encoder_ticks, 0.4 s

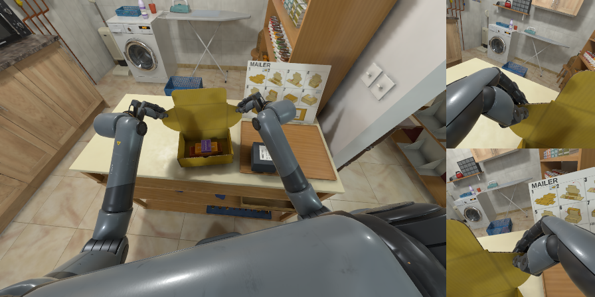R joints 5 16 -7 118 16 -61 67, 616 -193 1042, 41 66 -63, 85 -53 0, 0, tips 17 38 123, 24 52 124, 6 56 125, -14 62 120. L joints 15 14 -10 110 23 -61 59, 649 131 1044, 28 -72 -64, -93 -36 -1, 0, tips 17 -37 123, 24 -52 124, 6 -56 125, -14 -61 121. Torso joints 734. Base. Head -12 55. Camera 121 -15 1478, 56 -12 -82, -21 -98 0
2109,2230,1967,3395,2227,1359,2811,0,17,38,123,24,52,124,6,56,125,-14,62,120,2213,2205,1939,3296,2306,1359,2719,0,17,-37,123,24,-52,124,6,-56,125,-14,-61,121,734,0,0,2048,1912,2673

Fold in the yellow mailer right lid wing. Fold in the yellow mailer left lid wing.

2100,2216,1960,3404,2194,1356,2826,0,18,47,120,24,49,123,6,50,122,-14,62,121,2199,2193,1934,3311,2272,1357,2739,0,18,-48,120,24,-48,122,6,-51,123,-14,-59,120,734,0,0,2048,1910,2672
